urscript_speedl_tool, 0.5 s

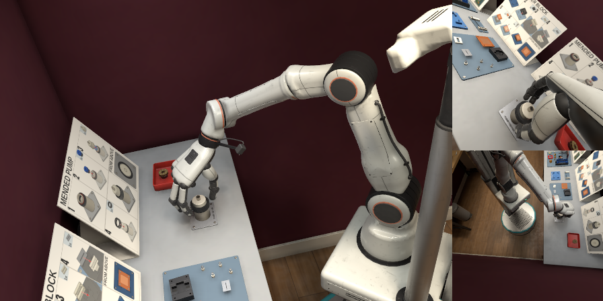R -219 1004 1012, -1 100 1, -84 0 -55, 68, tips 22 22 176, 34 111 178, 9 111 178, -14 57 93, -30 55 85. Base. Camera 1069, -9 62 78, 99 14 0

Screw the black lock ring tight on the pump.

speedl(in_tool([-0.001, -0.002, 0.001, 0.00, 0.00, -1.48]), a=5)
rq_move(129)
set_thumb([0.000, 0.000, 0.000])
set_index([0.000, 0.000, 0.000])
set_middle([0.000, 0.000, 0.000])
set_ring([0.000, 0.000, 0.000])
set_little([0.000, 0.000, 0.000])
set_base([0.000, 0.000, 0.000])
